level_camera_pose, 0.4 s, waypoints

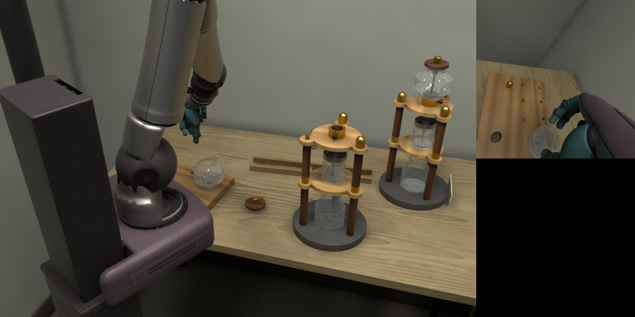R -143 610 1127, 0 100 0, -46 0 89, 38, tips 15 20 124, 24 73 126, 7 74 125, -10 40 66, -22 39 60. Base. Camera 848, -2 52 85, 100 3 0
R464652532500600500454500589038t500500500i500500500m500500500r500500500l500500500 B500500500

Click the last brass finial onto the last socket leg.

R430670546500600500451500587039r500501499
